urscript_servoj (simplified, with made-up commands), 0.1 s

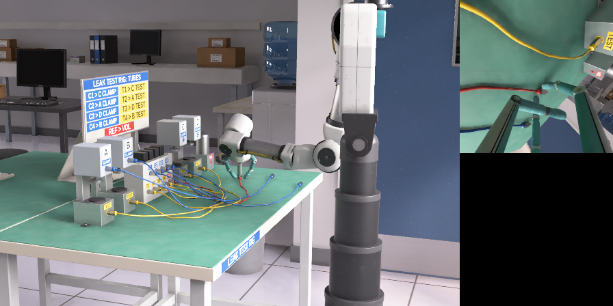R joints 5 2 18 92 -38 -77 65, 433 -577 6, 11 -66 -74, 13 -73 67, 49, tips 0 53 154, 18 10 199, -18 9 200. Torso joints 467. Base. Camera -22 1854 562, 20 -96 -18, -98 -20 0
servoj([0.0798, 0.0304, 0.3144, 1.5997, -0.6547, -1.3407, 1.1276])
rq_move(183)
set_thumb([0.000, 0.053, 0.154])
set_index([0.018, 0.010, 0.199])
set_middle([-0.018, 0.009, 0.200])
set_torso([0.467])
set_base([0.000, 0.000, 0.0000])

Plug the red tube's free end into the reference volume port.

servoj([0.0796, 0.0301, 0.3149, 1.6004, -0.6534, -1.3405, 1.1268])
rq_move(194)
set_index([0.010, 0.006, 0.198])
set_middle([-0.009, 0.005, 0.198])
